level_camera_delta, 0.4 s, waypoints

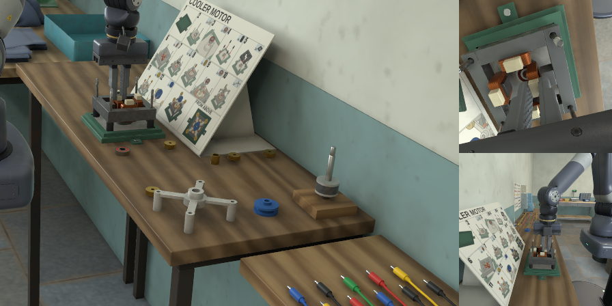R -194 536 1633, 0 100 0, -89 0 -46, 11. Camera 1442, 4 37 93, 99 -10 0

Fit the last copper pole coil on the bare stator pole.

R497501499500500500489
